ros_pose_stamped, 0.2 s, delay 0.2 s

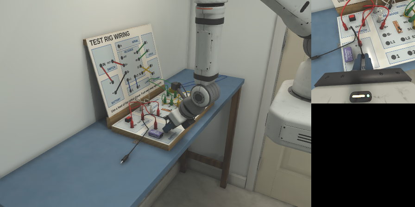R 483 194 865, 62 -11 -78, -17 -99 0, 10. Base. Camera 91 908 1346, 48 -77 -43, -85 -53 0
pose: {position: {x: 0.4830, y: 0.1936, z: 0.8654}, orientation: {x: 0.940, y: -0.079, z: 0.331, w: 0.029}}
gripper: {position: 0.0099}
base: {forward: 0.0000, left: 0.0000, turn_left: 0.000}

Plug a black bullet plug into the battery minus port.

pose: {position: {x: 0.4829, y: 0.1937, z: 0.8661}, orientation: {x: 0.940, y: -0.079, z: 0.331, w: 0.028}}
gripper: {position: 0.0220}
base: {forward: 0.0002, left: 0.0000, turn_left: 0.000}
